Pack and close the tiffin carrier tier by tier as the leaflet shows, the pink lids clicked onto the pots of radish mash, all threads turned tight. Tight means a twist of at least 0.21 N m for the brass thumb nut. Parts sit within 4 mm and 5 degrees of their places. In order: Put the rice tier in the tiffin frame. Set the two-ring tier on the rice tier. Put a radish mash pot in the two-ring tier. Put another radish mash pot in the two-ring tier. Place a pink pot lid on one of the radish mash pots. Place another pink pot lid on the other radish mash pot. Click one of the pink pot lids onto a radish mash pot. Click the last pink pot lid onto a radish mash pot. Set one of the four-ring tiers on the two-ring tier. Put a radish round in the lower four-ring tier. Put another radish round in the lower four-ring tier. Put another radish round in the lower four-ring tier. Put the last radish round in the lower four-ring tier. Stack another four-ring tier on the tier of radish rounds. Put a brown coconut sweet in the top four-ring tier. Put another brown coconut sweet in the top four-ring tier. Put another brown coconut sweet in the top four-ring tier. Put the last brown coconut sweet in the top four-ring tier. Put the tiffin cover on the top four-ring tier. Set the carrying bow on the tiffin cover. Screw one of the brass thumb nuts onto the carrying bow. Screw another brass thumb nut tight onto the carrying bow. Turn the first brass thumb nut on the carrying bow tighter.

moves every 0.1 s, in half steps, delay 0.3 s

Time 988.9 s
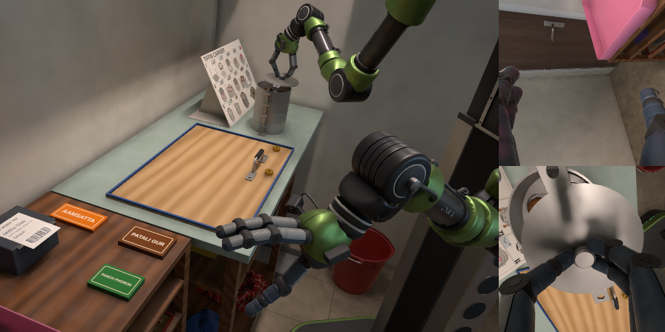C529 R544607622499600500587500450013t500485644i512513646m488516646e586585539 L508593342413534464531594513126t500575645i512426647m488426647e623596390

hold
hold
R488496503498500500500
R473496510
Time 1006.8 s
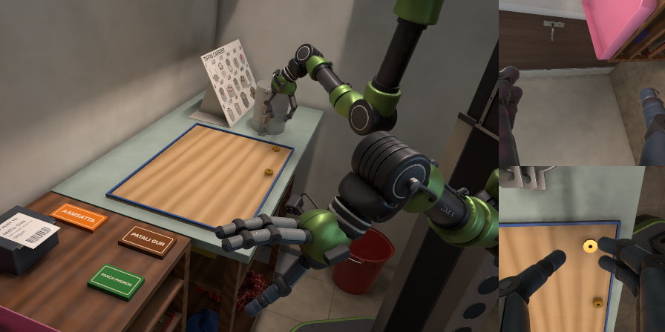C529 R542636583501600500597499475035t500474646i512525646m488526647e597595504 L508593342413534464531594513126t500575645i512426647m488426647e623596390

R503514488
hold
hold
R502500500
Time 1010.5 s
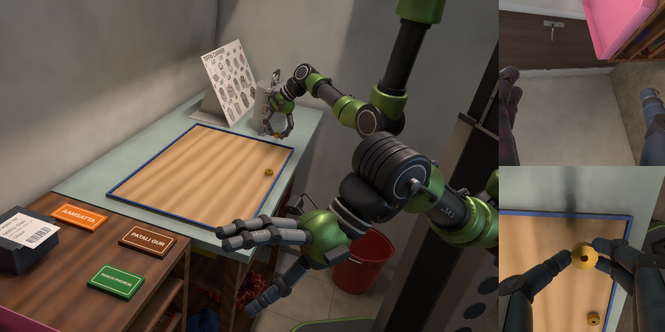C529 R541646580500600500599500483021t500481644i512519646m488520646e599595501 L508593342413534464531594513126t500575645i512426647m488426647e623596390

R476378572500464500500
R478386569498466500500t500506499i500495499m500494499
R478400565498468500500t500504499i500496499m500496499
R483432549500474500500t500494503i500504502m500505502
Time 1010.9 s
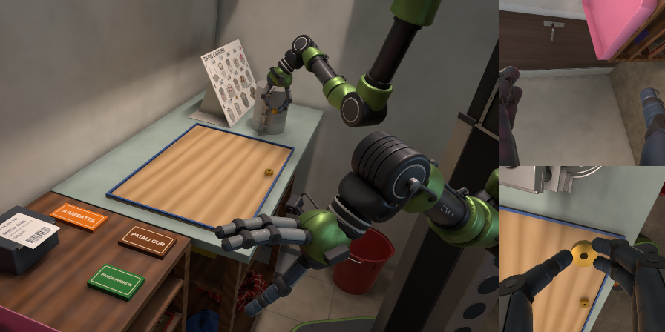C529 R536626592500600501600500503014t500485643i512516645m488516645e591593517 L508593342413534464531594513126t500575645i512426647m488426647e623596390

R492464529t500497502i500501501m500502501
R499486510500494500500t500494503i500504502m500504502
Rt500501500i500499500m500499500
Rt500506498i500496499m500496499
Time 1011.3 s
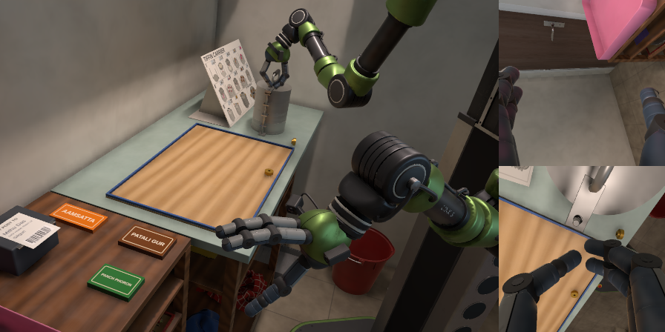C529 R532610603500600500598500522004t500490642i512512644m488511644e584586534 L508593342413534464531594513126t500575645i512426647m488426647e623596390

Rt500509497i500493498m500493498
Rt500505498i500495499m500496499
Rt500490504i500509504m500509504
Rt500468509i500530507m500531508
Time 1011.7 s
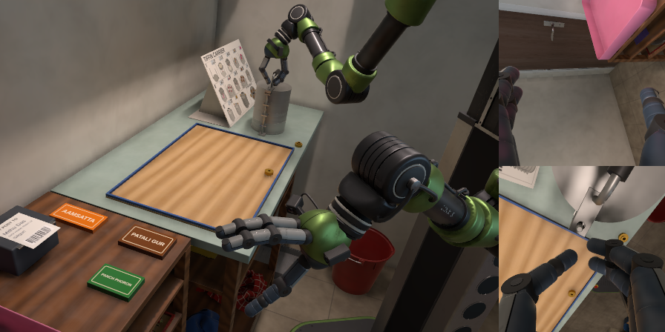C529 R532608604500600500597500525008t500488644i512513646m488513645e583585536 L508593342413534464531594513126t500575645i512426647m488426647e623596390

Rt500449507i500546506m500549505
Rt500448500i500545501m500550499
Ri500531497m500530497
Rt500479494i500523494m500520495
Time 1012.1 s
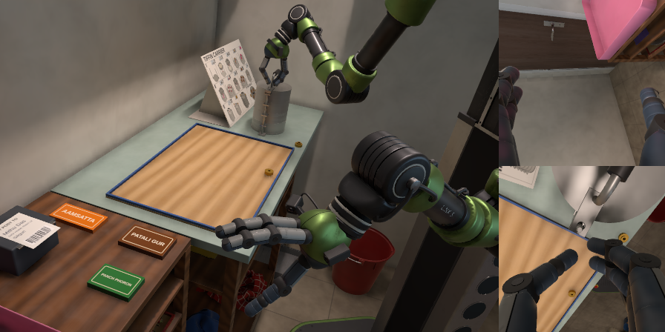C529 R532608605500600500597500525022t500481647i512520649m488520649e583585536 L508593342413534464531594513126t500575645i512426647m488426647e623596390

hold
Rt500495498
R506500498502500500500t500504500i500498499m500498499
R514510493508500502500t500505500
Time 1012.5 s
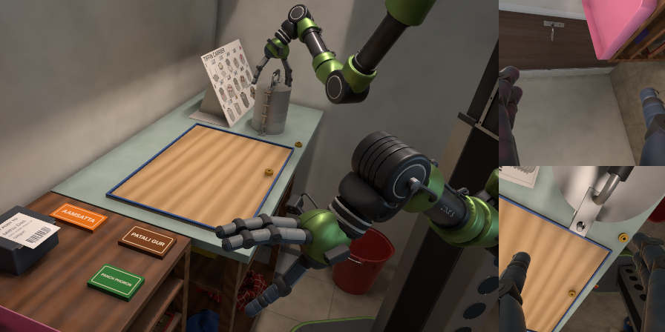C529 R532608604500600500597500525120t500430647i512565649m488567649e583585536 L508593342413534464531594513126t500575645i512426647m488426647e623596390

R527528488516500505500t500510500i500490500m500491500
R545550481526502506500t500501500i500499500m500499500
R559568476535504510500t500500499i500500499
R570584470541504510500t500506499i500494499m500494499
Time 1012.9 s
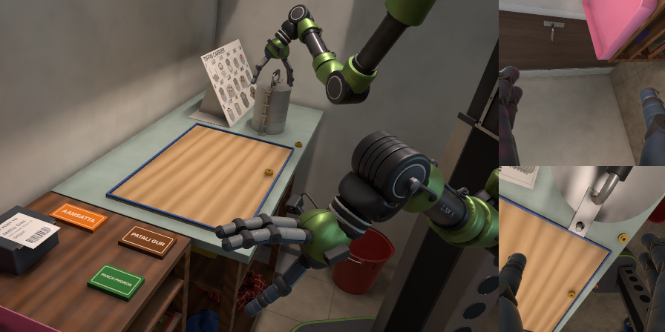C529 R533609604500600501597500525123t500429646i512569647m488570647e583586535 L508593342413534464531594513126t500575645i512426647m488426647e623596390

R576594467545504511500t500511500i500489500m500489500
R578600467549504511500t500512500i500488500m500490499
R578602467549504511500t500512500i500488500m500489500
R578604469549502509500t500512500i500488500m500489500
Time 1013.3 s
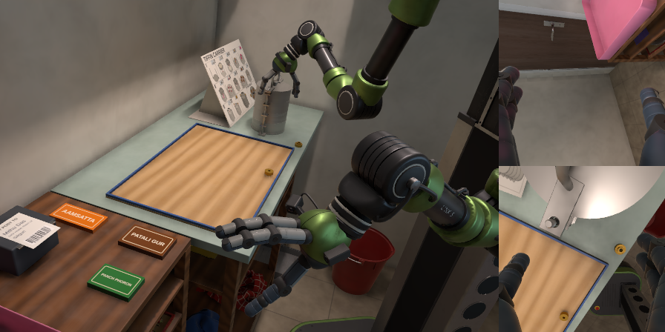C529 R539617602496599516597500523118t500432646i512566647m488568647e592593520 L508593342413534464531594513126t500575645i512426647m488426647e623596390

R576604469549504509500t500512500i500488500m500488500
R574600470547504509500t500512500i500488500m500488500
R568590472543504507500t500512500i500488500m500488500
R555572479532504506500t500512500i500488500m500488500
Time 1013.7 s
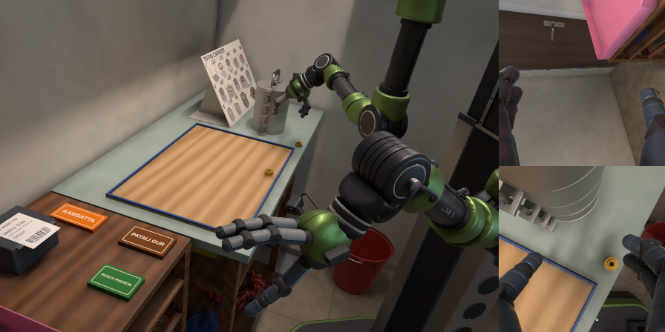C529 R553636597490589545598501522084t500449645i512549647m488552647e602595494 L508593342413534464531594513126t500575645i512426647m488426647e623596390

R539550486524502505500t500505500i500495500m500489500
R522528493t500505500i500495500m500495500
Rt500501500i500499500m500499500
Rt500505499i500496499m500498499
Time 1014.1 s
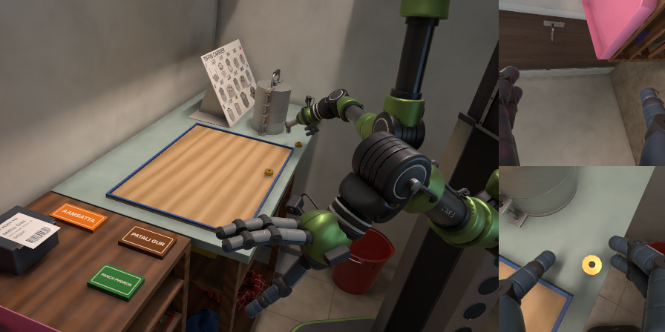C529 R564651593487575565598500520056t500464646i512535647m488537647e605593477 L508593342413534464531594513126t500575645i512426647m488426647e623596390

Rt500501500i500499500m500499500
R502500500500502500500t500505499i500496499m500496499
Rt500501500i500500501m500500501
Rt500499500m500499500
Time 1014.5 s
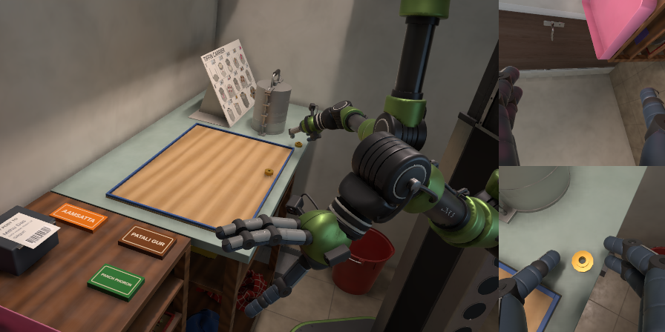C529 R567655592486571569598500520045t500469645i512531646m488532646e604593475 L508593342413534464531594513126t500575645i512426647m488426647e623596390

Rt500499500i500500501m500499500
R500500500502498498500i500499500
R500502500506496494500t500501500i500498499
R498508500511496487500t500502500i500497499m500498500
R498512500519494481500t500500501i500499500m500499500
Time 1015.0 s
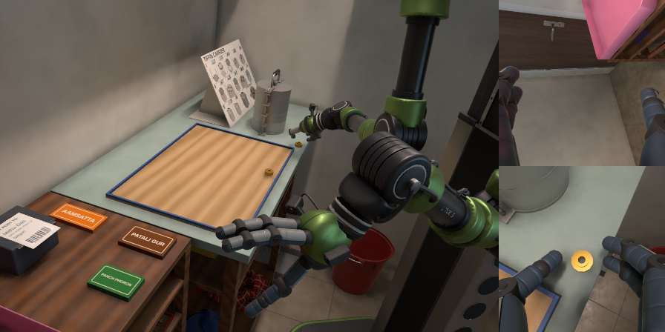C529 R567655592487571570598500519044t500469645i512530647m488530647e604593474 L508593342413534464531594513126t500575645i512426647m488426647e623596390

R496514500523494479500t500502500i500498500m500498500
R498514500525494478500t500500501i500500501m500499500
R498518500521496483500t500504499i500497500m500497500
R500524500515498489500t500501500i500499500m500499500
